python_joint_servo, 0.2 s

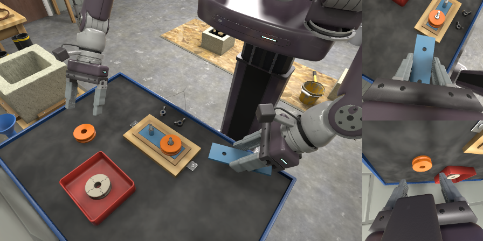R joints 13 37 43 70 99 22 51, 603 -227 81, 58 24 -78, -38 92 0, 75. L joints 18 27 43 83 62 43 40, 482 188 110, 23 -55 -80, -93 -37 -2, 44. Torso joints 889. Base. Camera 773 251 532, -51 -41 -75, -64 77 2
right.servo_j([0.224, 0.639, 0.756, 1.227, 1.732, 0.382, 0.895])
right.gripper.move(0.075)
left.servo_j([0.320, 0.466, 0.759, 1.445, 1.082, 0.745, 0.702])
left.gripper.move(0.044)
torso.move(0.889)
base.move(0.000, 0.000, 0.000)

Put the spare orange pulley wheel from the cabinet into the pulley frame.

right.servo_j([0.213, 0.688, 0.745, 1.187, 1.737, 0.376, 0.900])
left.servo_j([0.321, 0.466, 0.758, 1.445, 1.081, 0.746, 0.703])
left.gripper.move(0.033)
